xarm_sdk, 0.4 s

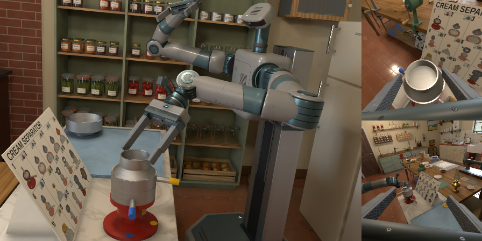R 464 -51 597, 55 77 -33, 73 -63 -27, 128. L 666 605 226, 60 41 -69, 57 -82 0, 100. Base. Camera 801 1526 601, -25 -93 -28, -97 23 9
right.set_servo_cartesian([464.2, -51.3, 597.5, -140.6, -65.1, 12.5])
right.set_gripper_position(850)
left.set_servo_cartesian([666.2, 605.0, 226.0, 179.8, -46.5, 34.7])
left.set_gripper_position(664)
base.move(0.0, 0.0, 0.0)

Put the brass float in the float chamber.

right.set_servo_cartesian([463.3, -51.7, 597.8, -140.4, -65.2, 12.4])
left.set_servo_cartesian([665.6, 526.4, 258.1, 180.0, -46.6, 28.3])
left.set_gripper_position(347)
base.move(0.0, -0.1, 0.0)
